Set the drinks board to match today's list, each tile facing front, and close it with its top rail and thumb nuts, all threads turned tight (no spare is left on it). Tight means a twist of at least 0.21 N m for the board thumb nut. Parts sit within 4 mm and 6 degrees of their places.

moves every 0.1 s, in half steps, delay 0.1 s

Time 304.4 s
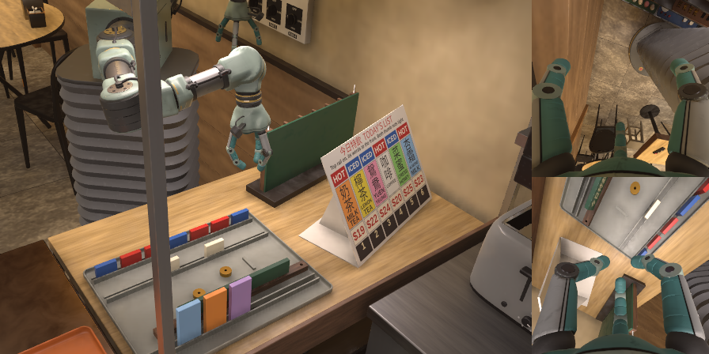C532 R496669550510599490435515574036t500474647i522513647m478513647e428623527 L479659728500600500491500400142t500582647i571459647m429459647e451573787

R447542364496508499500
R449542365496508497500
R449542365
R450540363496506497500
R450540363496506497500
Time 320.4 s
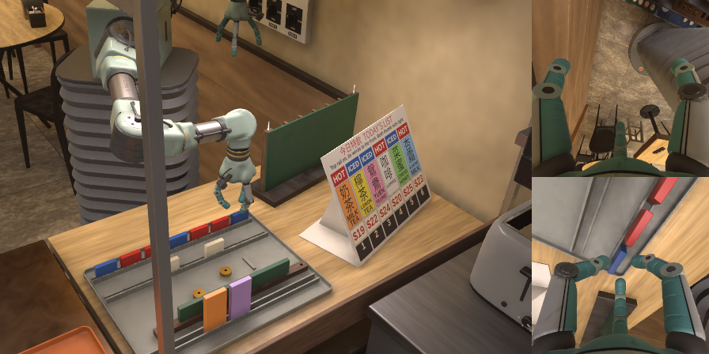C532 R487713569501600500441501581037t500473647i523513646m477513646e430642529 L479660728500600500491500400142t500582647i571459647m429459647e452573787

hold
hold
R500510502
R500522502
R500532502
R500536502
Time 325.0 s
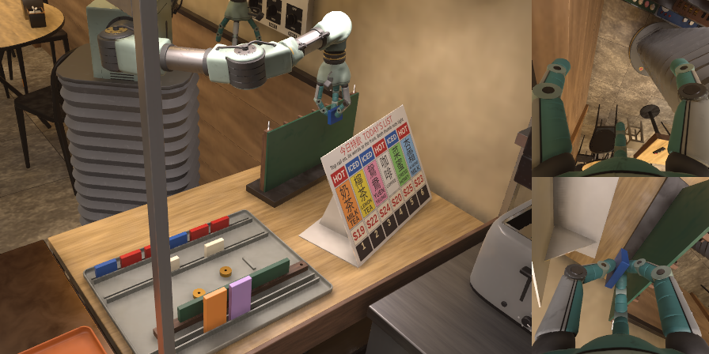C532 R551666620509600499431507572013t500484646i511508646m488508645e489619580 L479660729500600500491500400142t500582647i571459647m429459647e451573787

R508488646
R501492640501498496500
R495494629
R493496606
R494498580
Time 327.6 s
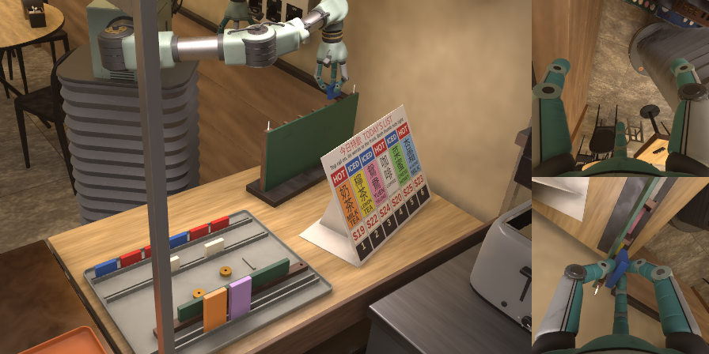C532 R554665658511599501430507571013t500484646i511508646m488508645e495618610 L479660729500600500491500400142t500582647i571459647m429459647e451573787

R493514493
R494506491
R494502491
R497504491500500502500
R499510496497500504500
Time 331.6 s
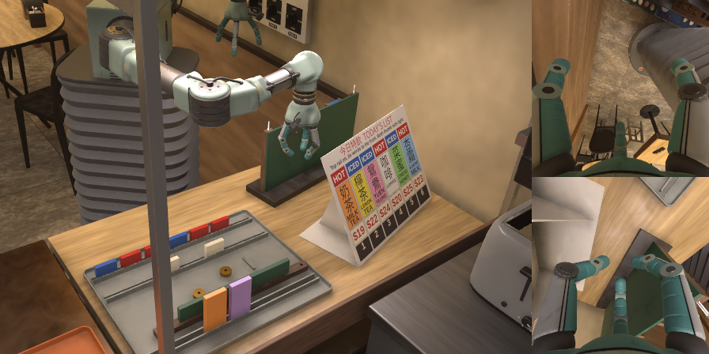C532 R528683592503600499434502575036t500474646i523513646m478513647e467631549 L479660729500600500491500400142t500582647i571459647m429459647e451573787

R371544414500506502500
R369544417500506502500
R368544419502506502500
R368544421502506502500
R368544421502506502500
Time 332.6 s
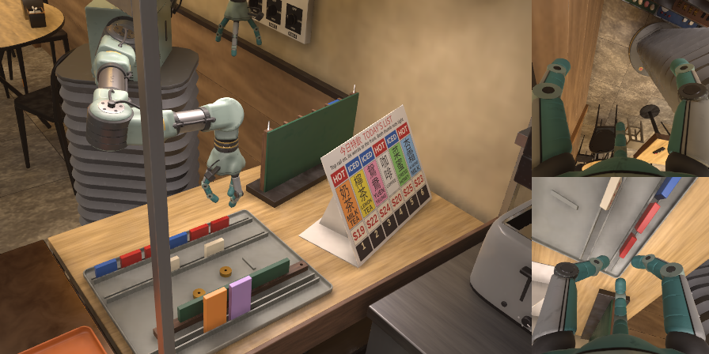C532 R477703558501600500440501580037t500474646i523514646m477513647e416633524 L479659728500600500491500400142t500582647i571459647m429459647e452573787

R374540424
R381538430
R399532441
R423526455
R452516473
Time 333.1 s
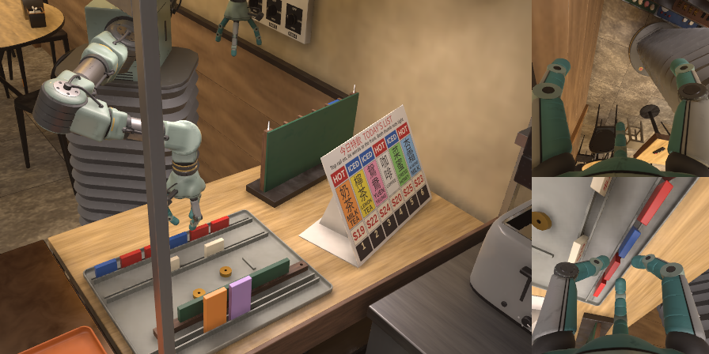C532 R454711544500600500441500581037t500474646i523514646m477513647e393622524 L479659728500600500491500400142t500582647i571459647m429459647e452573787

R474508487
hold
hold
hold
R498496502
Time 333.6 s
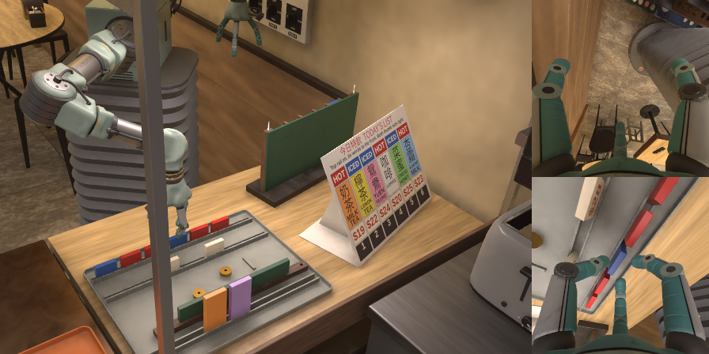C532 R448713540500600500441500581037t500474646i523514646m477513647e389619525 L479660728500600500491500400142t500582647i571459647m429459647e452573787

hold
hold
R499496504
R501496504
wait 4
R498510502
R499522504
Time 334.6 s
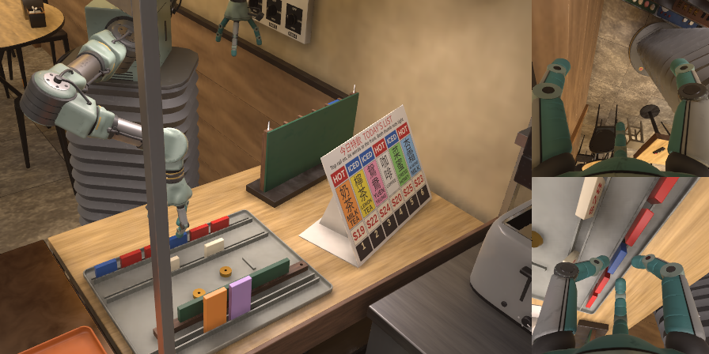C532 R448713541500600500441500581037t500474646i523514646m477513647e389620525 L479659728500600500491500400142t500582647i571459647m429459647e452573787

R499534504
R499536504
R498536502
R498532502
R500522502
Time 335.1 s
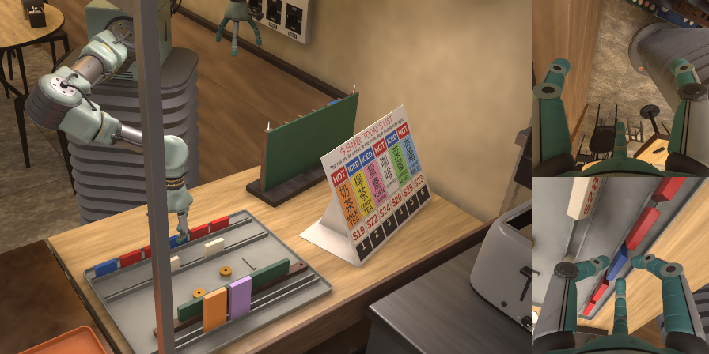C532 R448719541500600500441500581037t500474646i523514646m477513647e391622524 L479660728500600500491500400142t500582647i571459647m429459647e452573787

hold
hold
Rt500504500i497498500m504498500
Rt500512500i490494500m510494500
Rm510494500
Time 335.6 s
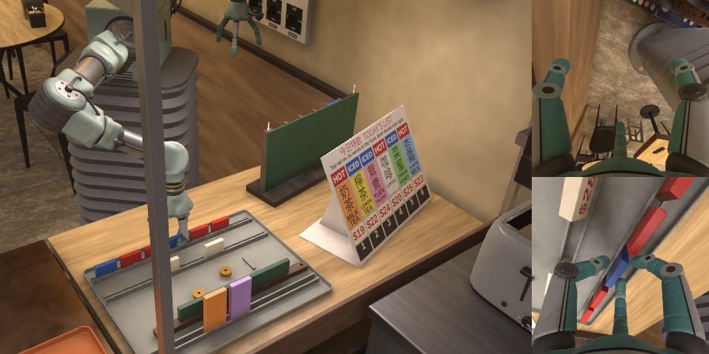C532 R448722541500600500441500581036t500474646i522513646m478513647e393623524 L479659728500600500491500400142t500582647i571459647m429459647e452573787

Rt500505500i495497500m504497500
Rt500503498i495497497m505496497
Rt500504497i495497497m506496496
Rt500506497i495496497m506496497
Rt500506498i498497499m504497499
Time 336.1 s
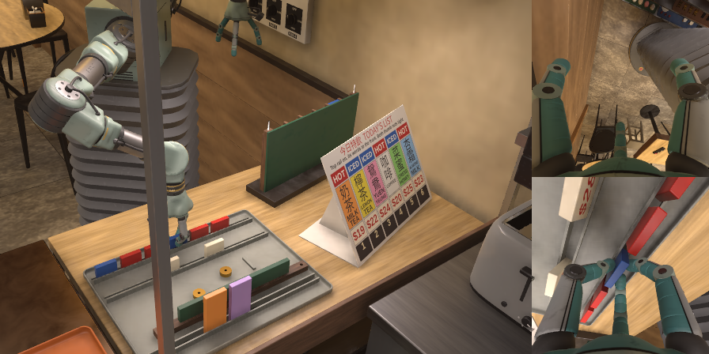C532 R448722541500600500441500581015t500483646i513508645m487508645e393623524 L479659728500600500491500400142t500582647i571459647m429459647e452573787

Rm501497500
Ri500497500
Rm501496499
hold
hold
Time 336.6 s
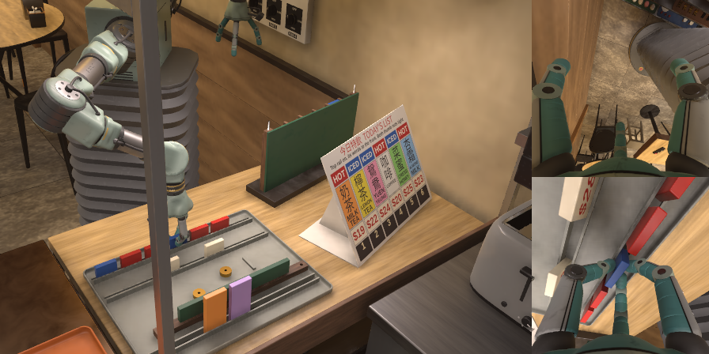C532 R448722541500600500441500581013t500484646i512508645m489508646e393623524 L479659728500600500491500400142t500582647i571459647m429459647e452573787

R498472502
R497444504i500496499m500495499e475488504
R503408507
R508382514
R519368528
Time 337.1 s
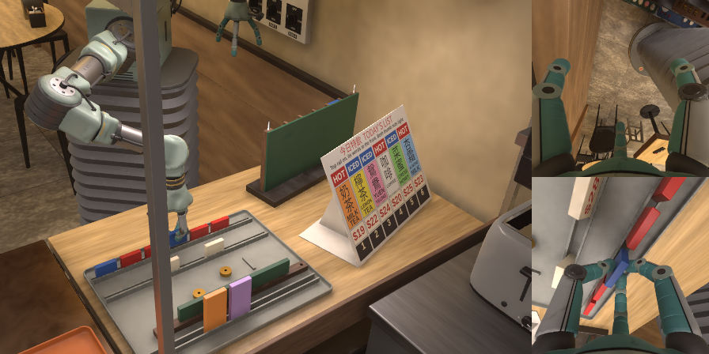C532 R449716541500600500441500581013t500484646i512508645m489507646e390621525 L479660728500600500491500400142t500582647i571459647m429459647e452573787

R533364543
R548372562500498498500
R563384579
R575400591500496498500
R582412598500496498500
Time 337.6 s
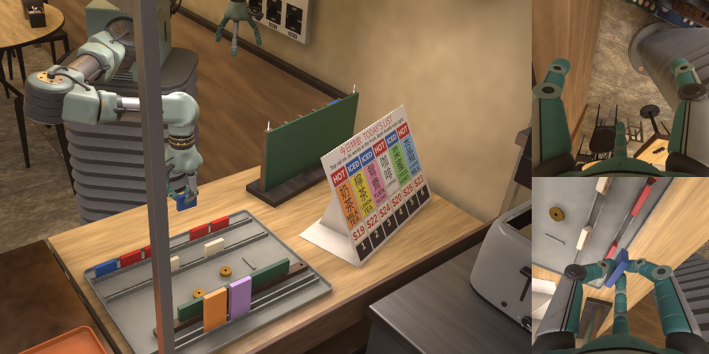C532 R456692549501600500440501580013t500483646i512508645m489507646e390620525 L479659728500600500491500400142t500582647i571459647m429459647e452573787

R585420605501494496500
R587422605501494496500
R588422607501494496500e671536523
R588422607499494496500
R588422607499494496500
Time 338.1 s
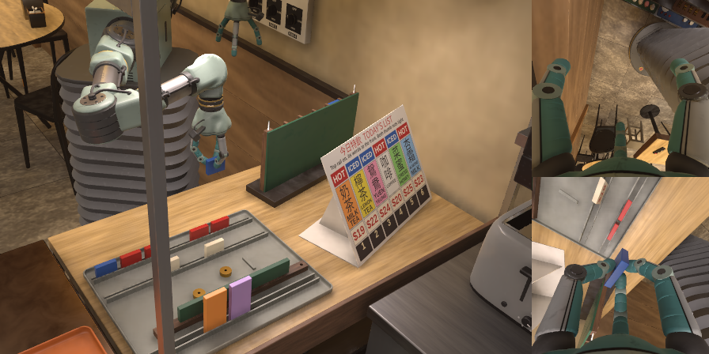C532 R473676568503600500438502578013t500483646i512508645m489507646e417630524 L479660728500600500491500400142t500582647i571459647m429459647e452573787

R586422607499494496500
R586424607499494494500
R586424607499494494500
R588430609499494494500e633448583
R591436612499494496500e626446590
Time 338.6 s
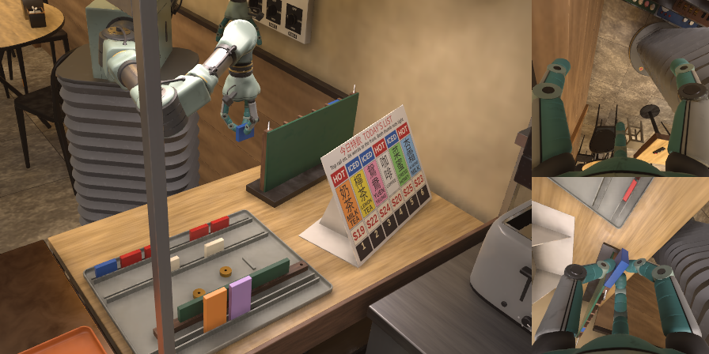C532 R490662588506600499435505576013t500483646i512508645m489507646e448628535 L479660728500600500491500400142t500582647i571459647m429459647e451573787

R593448614499494496500e617450596
R597458615501494494500
R597474617501494494500
R599488618501494494500
R597504617e583484613
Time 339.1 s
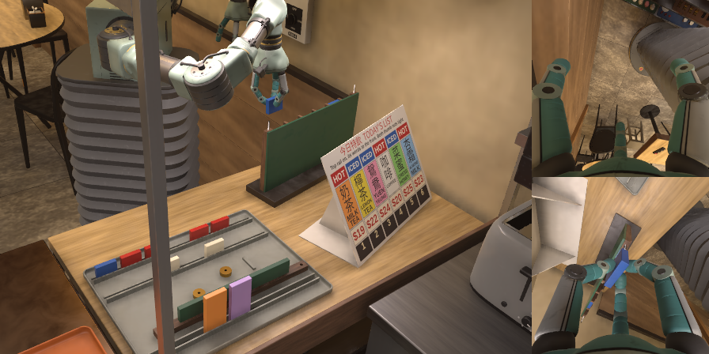C532 R509653609509600499432506573013t500483646i512508645m489507646e471619552 L479660729500600500491500400142t500582647i571459647m429459647e451573787

R597518617499496496500e576490618
R597528615499496496500
R595538613
R591542606501498496500
R584544599
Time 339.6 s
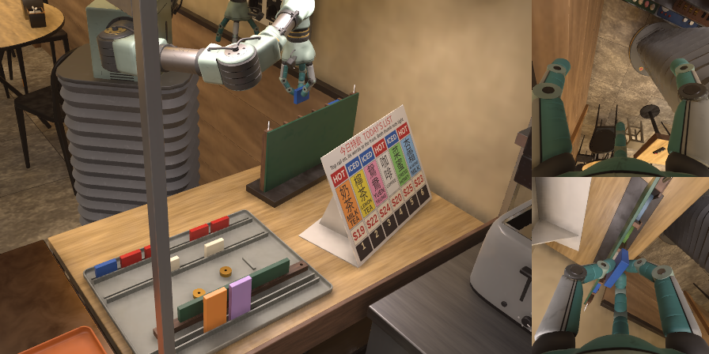C532 R529656631510599499430508571013t500483646i512508645m489507646e486617575 L479660729500600500491500400142t500582647i571459647m429459647e451573787

R569538582
R552532562
R530520536
R515510517
hold
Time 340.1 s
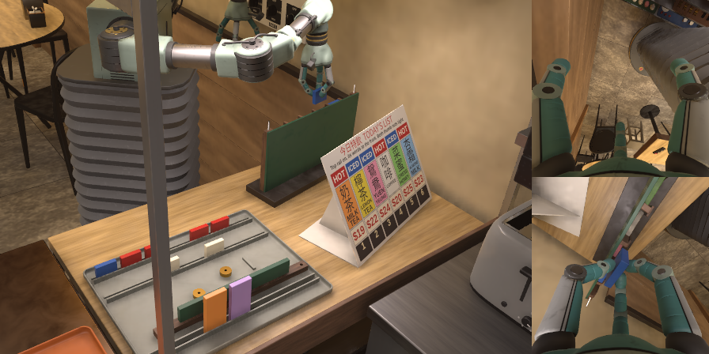C532 R542664646511599499430508571013t500483646i512508645m489507646e493620593 L479660729500600500491500400142t500582647i571459647m429459647e451573787

R500498498500500498500
hold
hold
R496498499
hold
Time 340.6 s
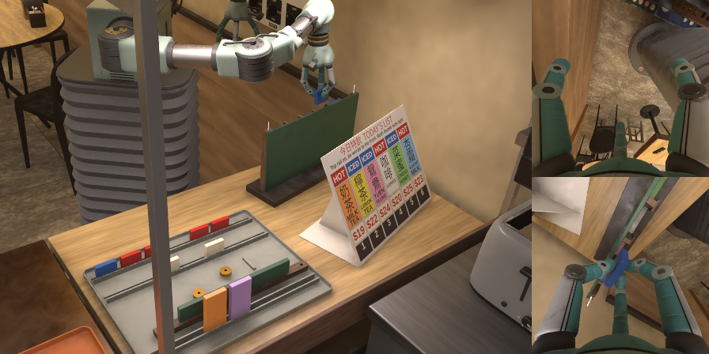C532 R544664647512599499430509571013t500483646i512508645m489507646e493620594 L479660729500600500491500400142t500582647i571459647m429459647e451573787

R494498497500498498500
R493500495503496494500
R493508493503496492500
R495518493
R495524495
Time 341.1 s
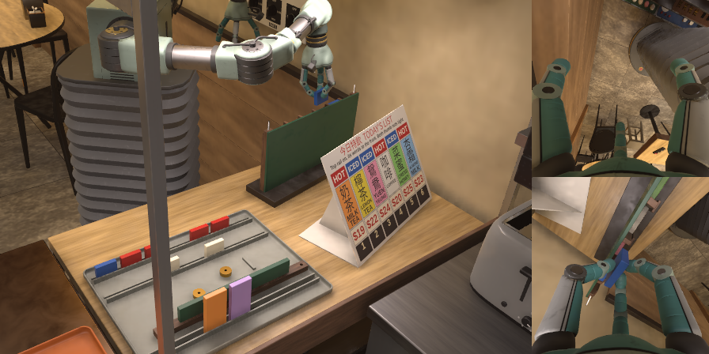C532 R543665647515599500429510570013t500483646i512508645m489507646e493621592 L479660729500600500491500400142t500582647i571459647m429459647e451573787

R495518495
R495510493
R496504491
R496504489
R499506492498500502500
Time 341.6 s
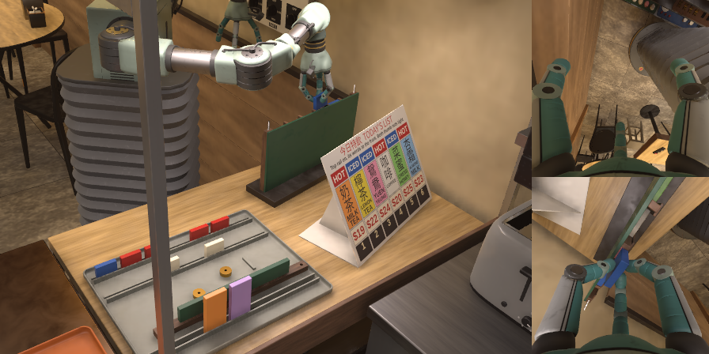C532 R543668646515599501429510569013t500483646i512508645m489507646e492624590 L479660729500600500491500400142t500582647i571459647m429459647e451573787

R503514496495500505500
R504522501494500511500
R504524501494500511500
R502514500496500509500
hold
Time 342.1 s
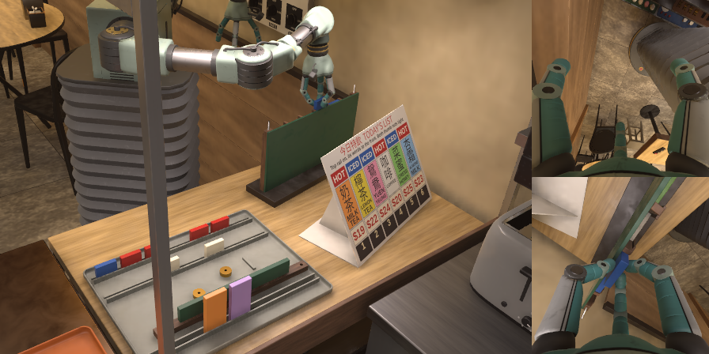C532 R544672646510599498428509569013t500483646i512508645m488507646e493624592 L479660729500600500491500400142t500582647i571459647m429459647e451573787

hold
R496498497
hold
hold
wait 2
R497500495
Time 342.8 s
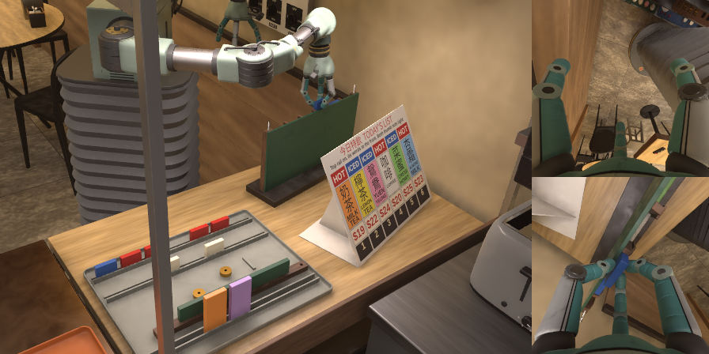C532 R544672646509600497428508569013t500483647i512508645m488507646e493624594 L479660729500600500491500400142t500582647i571459647m429459647e451573787

hold
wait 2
Rt500505498i501497500m500497499
Rt500502499i500499500m500499500
Rt500499500i501500500m499500500
Rt500498500i502501500m498501500
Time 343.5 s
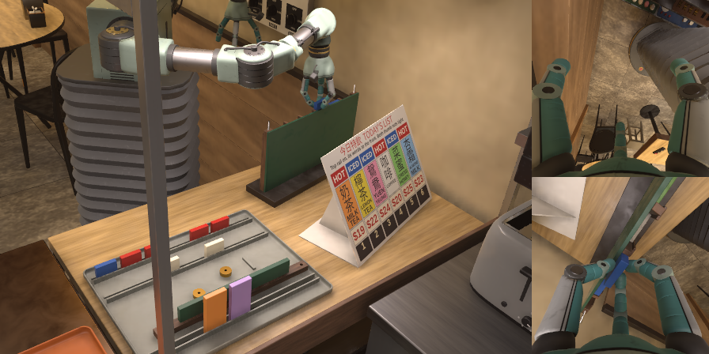C532 R544672646509600497428508569014t500483647i512508645m488507646e493625594 L479660729500600500491500400142t500582647i571459647m429459647e451573787

Rt500497500i504502500m496502500
Rt500497500i504502500m496502500
Rt500497500
Ri502501501m497501501
R496494499i503501501m497501501
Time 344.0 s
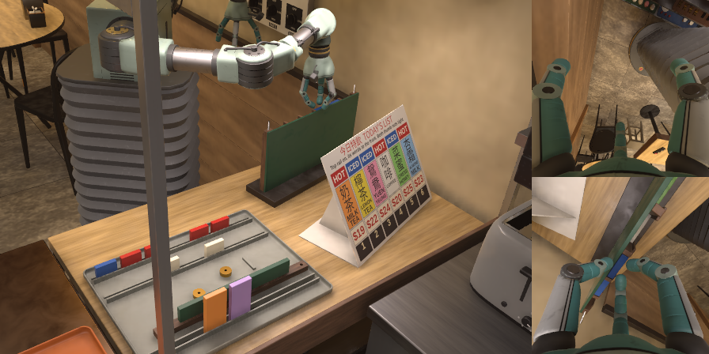C532 R544672645509600497428508569022t500479647i515510645m485509646e493625594 L479660729500600500491500400142t500582647i571459647m429459647e451573787

R496472497i503501501m497501501
R496450489t500499500i503501501m497502501
R492450454m498501500
R489470415t500498500i502501501m498501500
R485500379500502500500t500499500i502501500
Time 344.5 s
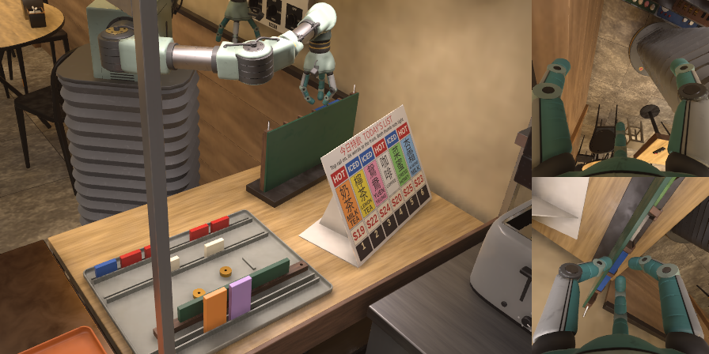C532 R544667644509600497428508569028t500477647i519511646m481511647e493621593 L479660729500600500491500400142t500582647i571459647m429459647e451573787

R483524361t500499500i502501500m498501500e464528394
R480538352502504502500t500499500
R476546353502506502500i502501500
R467548356501506504500t500499500
R458552360501506504500t500498500m499501500
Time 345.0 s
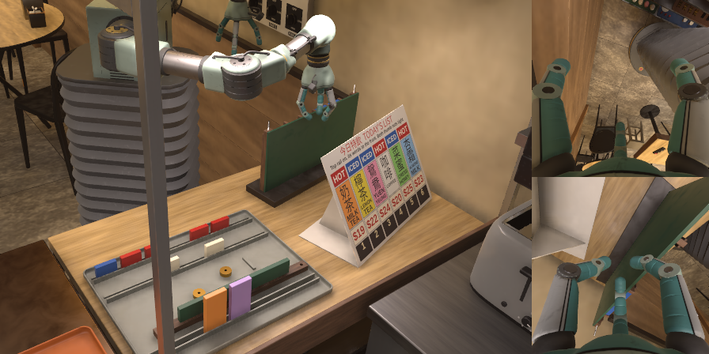C532 R541671619508600498429508570032t500476647i521512647m479512647e485625573 L479659729500600500491500400142t500582647i571459647m429459647e452572787

R445552364501506504500
R432554370501508504500i501500500m498501500
R418554379501508504500
R407554388501508504500
R394554399501508504500
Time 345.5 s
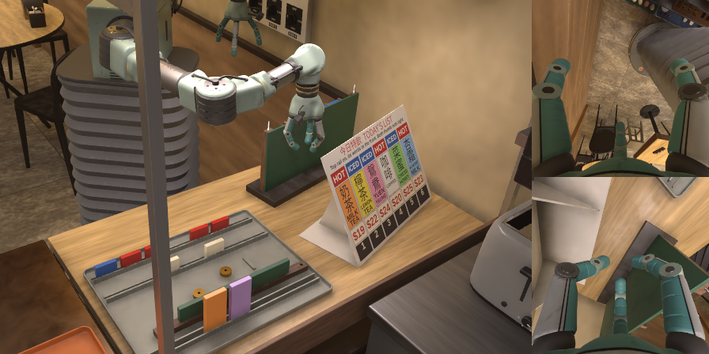C532 R530682594506600498432505574036t500474647i522513647m477513647e471631552 L479660729500600500491500400142t500582647i571459647m429459647e451573787

R387554408501508504500
R379552417501508504500
R374552422501508504500
R371552426501508504500
R371552428501508504500
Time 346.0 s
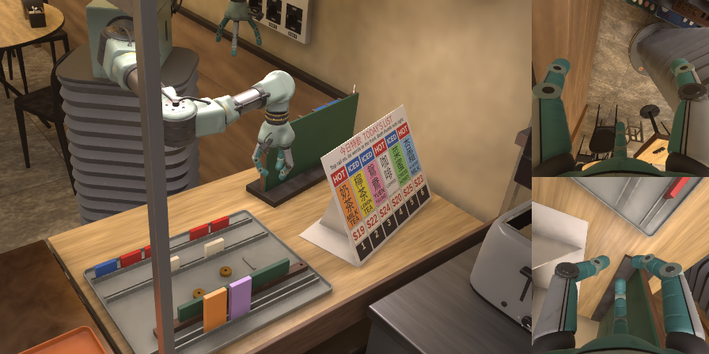C532 R509692576503600499436503577037t500474647i523513647m477513647e449637536 L479660728500600500491500400142t500582647i571459647m429459647e452573787

R371552428501508504500
R371552428
R373552428500506502500
R372550430
R378548433500504502500
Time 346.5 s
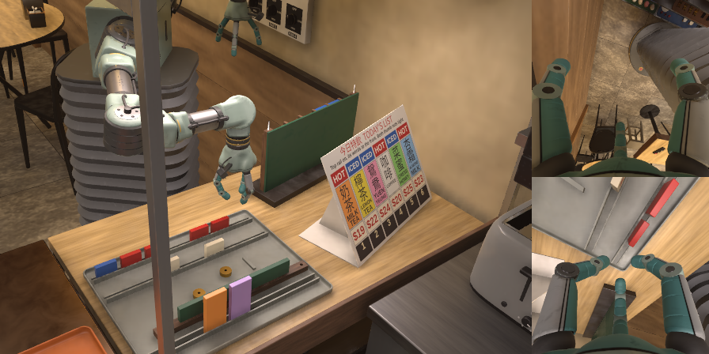C532 R487702564501600500440501580037t500474647i523513647m477513647e424637526 L479660728500600500491500400142t500582647i571459647m429459647e452573787

R385544438
R404538448
R424530460
R452518475
hold
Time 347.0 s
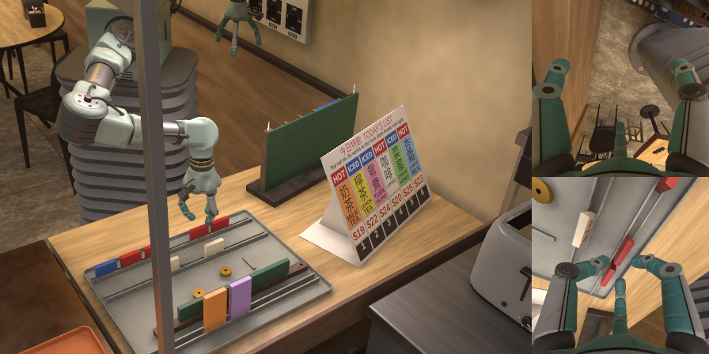C532 R464712551500600500441501581037t500474647i523513647m477513647e404629524 L479659728500600500491500400142t500582647i571459647m429459647e452573787

hold
hold
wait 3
R497496504
hold
R499496504
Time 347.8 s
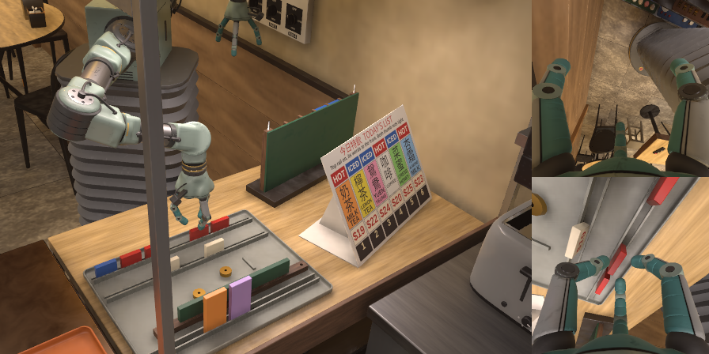C532 R461713550500600500441500581037t500474647i523513647m477513647e401627524 L479659728500600500491500400142t500582647i571459647m429459647e452573787

hold
hold
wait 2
R498508502
R500522502
R500532502
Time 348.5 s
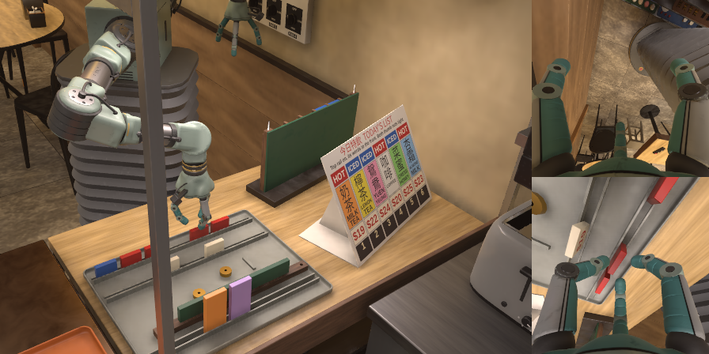C532 R461714550500600500441500581037t500474647i523513647m477513647e401627524 L479659728500600500491500400142t500582647i571459647m429459647e452573787

R500536502502498500500
R498536502
R497532504
R497522504
hold
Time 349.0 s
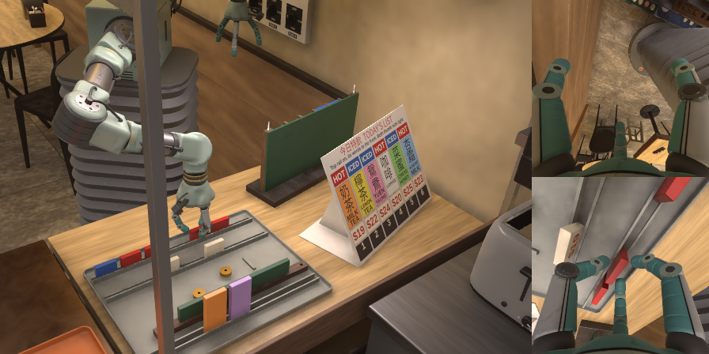C532 R461720550500600501441499581037t500474647i523513647m477513647e404630524 L479660728500600500491500400142t500582647i571459647m429459647e452573787

hold
Rt500505500i496498500m504498500
R500498502t500513500i489494500m511494500
hold
Rt500502499i497498499m503498499
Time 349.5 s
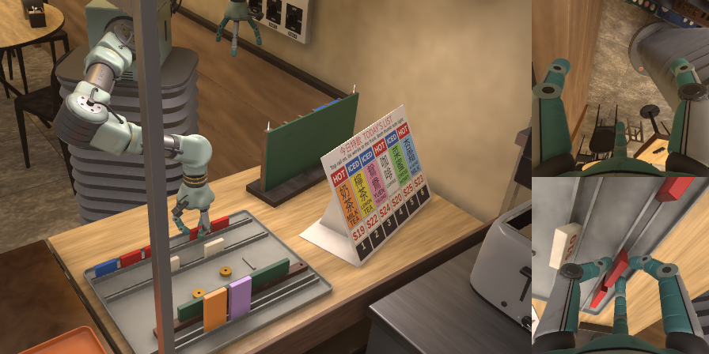C532 R461722550500600501441500580023t500481647i517510647m482510647e404631524 L479659728500600500491500400142t500582647i571459647m429459647e452573787

Rt500505497i494496496m506496496
Rm505496497
Ri495496498
hold
hold
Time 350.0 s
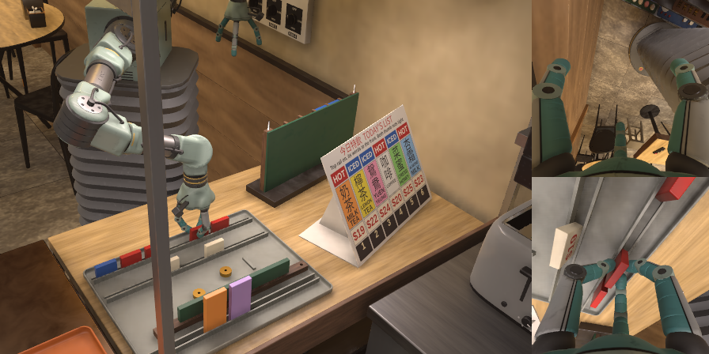C532 R461722550500600501441500580014t500484646i512508645m488508645e404631524 L479659728500600500491500400142t500582647i571459647m429459647e452573787

hold
R498472502
R498446502
R501410504
R504386511
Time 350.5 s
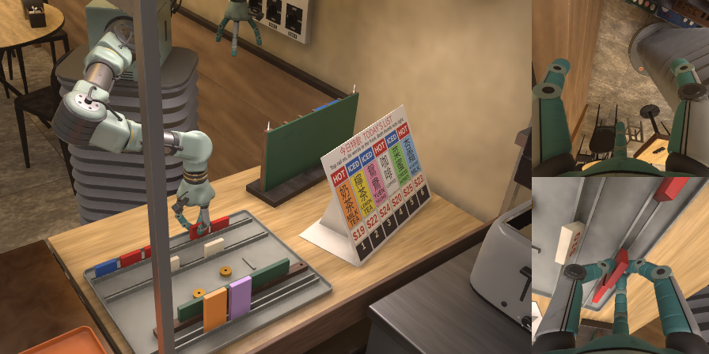C532 R461719550500600501441500581013t500483646i511508645m488508645e403630524 L479660728500600500491500400142t500582647i571459647m429459647e452573787

R514370523
R526364537498498498500
R539370554498496498500
R551378568498494498500
R562390582500494498500
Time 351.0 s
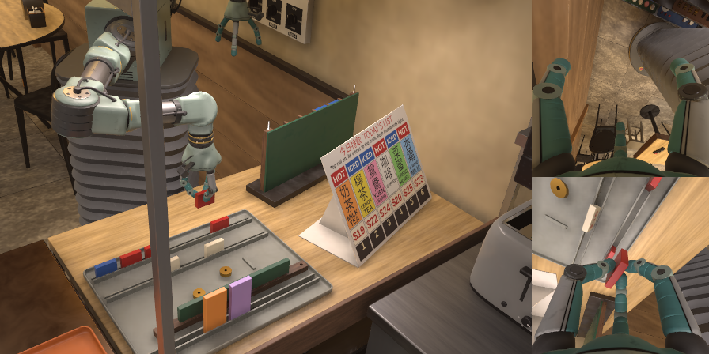C532 R465696555501600500440501580013t500483646i511508645m489508645e402626524 L479659728500600500491500400142t500582647i571459647m429459647e452573787

R569398592501494496500
R574406597501494496500
R576408599499494496500e650510533
R575410601499494496500
R575410601499494494500
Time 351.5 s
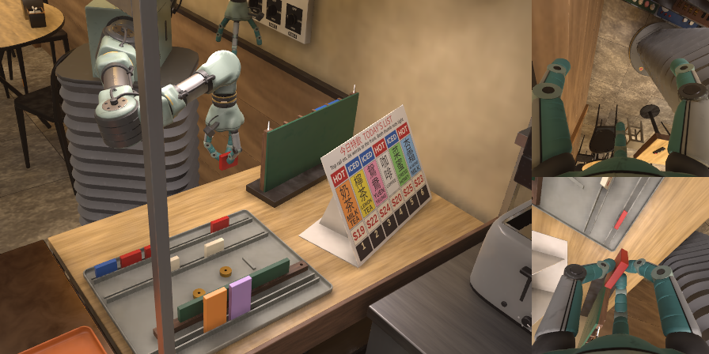C532 R479677571504600500437502578013t500483646i511508645m489508645e424632526 L479660728500600500491500400142t500582647i571459647m429459647e452573787

R575410601499492494500
R577414601499492494500
R579420604499492494500
R582430608499492494500e623444585
R585444613499494494500e615444592
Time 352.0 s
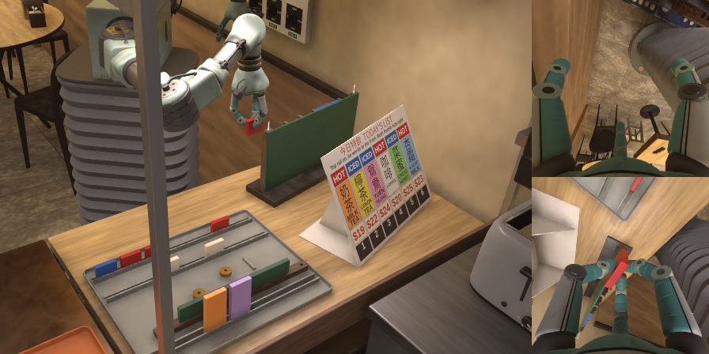C532 R496660592508600500433505574013t500483646i511508645m489508645e451626537 L479660728500600500491500400142t500582647i571459647m429459647e451573787

R587460615499494494500e610458599
R588478618499494496500
R590494618499494496500
R591514616499496496500
R589528614499496496500
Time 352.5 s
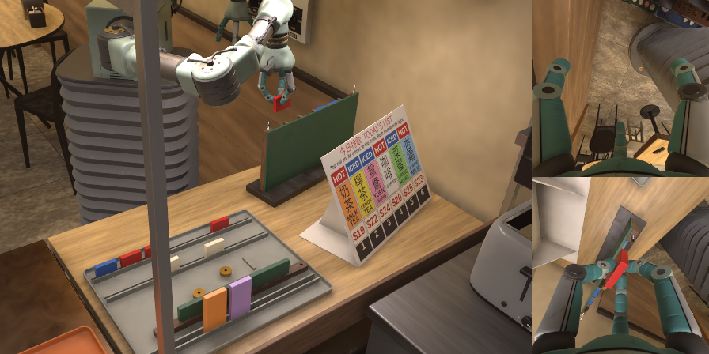C532 R514654613510599499430508571013t500483646i511508645m489508645e473618555 L479660729500600500491500400142t500582647i571459647m429459647e452572787

R584540607
R576544599501498496500
R563540580
R546534561
R526522535
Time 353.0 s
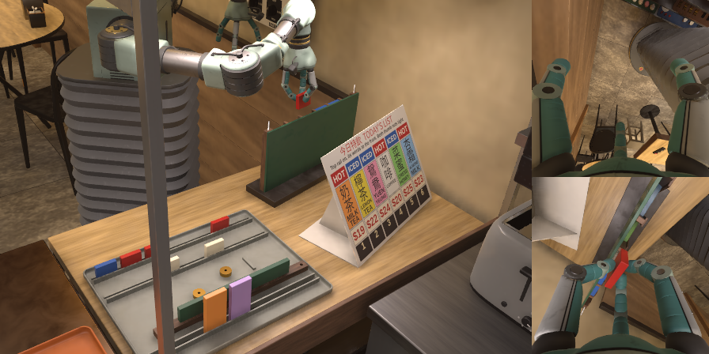C532 R529661631511599498429509570013t500483646i511508645m489508645e486621574 L479660729500600500491500400142t500582647i571459647m429459647e452573787

R513510517
R503502505
hold
hold
hold
hold
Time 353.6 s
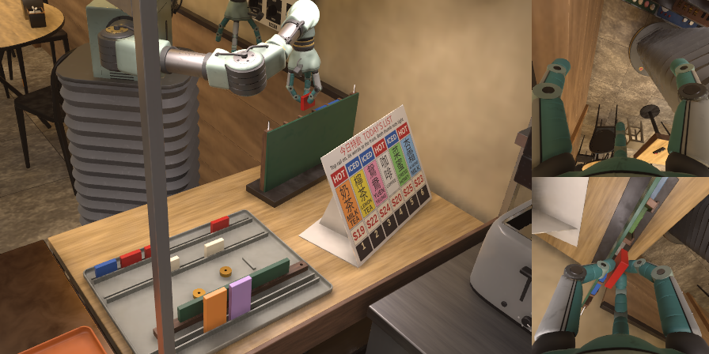C532 R533664636512599499429510570013t500483646i511508645m489508645e489623579 L479660729500600500491500400142t500582647i571459647m429459647e451573787

hold
R496498497
R495498495m501496498
hold
hold
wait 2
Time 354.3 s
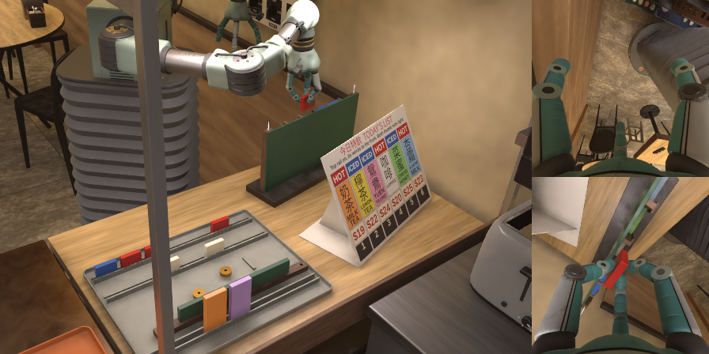C532 R532664636512599499429510570013t500483646i511508645m488507645e488623579 L479660729500600500491500400142t500582647i571459647m429459647e451573787

R496512497502500498500
R497524495505502497500
R495528493
R494518491m501497500
R494508489502500498500
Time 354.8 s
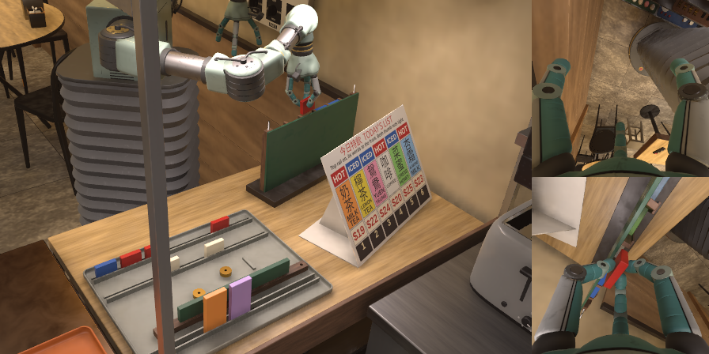C532 R532667635513599500430509571013t500483646i511508645m488507645e488626578 L479660729500600500491500400142t500582647i571459647m429459647e451573787

R496502489
R499504492500500502500
R501510496497500504500
R504518501494500509500
R504524501492500511500i500496499
